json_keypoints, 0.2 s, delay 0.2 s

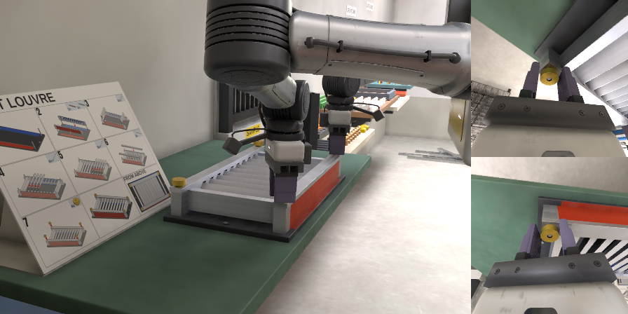R 334 -337 87, 1 0 -100, -18 98 0, 33. L 384 105 86, 0 0 -100, 41 -91 0, 33. Base. Camera 199 1008 365, 29 -93 -23, -95 -30 2
{"right": {"points": [333.5, -336.7, 206.6, 339.2, -363.0, 86.6, 329.7, -310.5, 86.5]}, "left": {"points": [383.6, 105.1, 206.5, 394.6, 81.2, 86.4, 372.7, 129.7, 86.5]}, "base": [0.0, 0.0, 0.000]}

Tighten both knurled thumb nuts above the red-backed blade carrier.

{"right": {"points": [333.6, -336.9, 206.3, 338.0, -354.3, 86.4, 331.2, -319.6, 86.3]}, "left": {"points": [383.6, 105.1, 206.9, 391.1, 89.2, 86.9, 376.6, 121.3, 86.9]}}
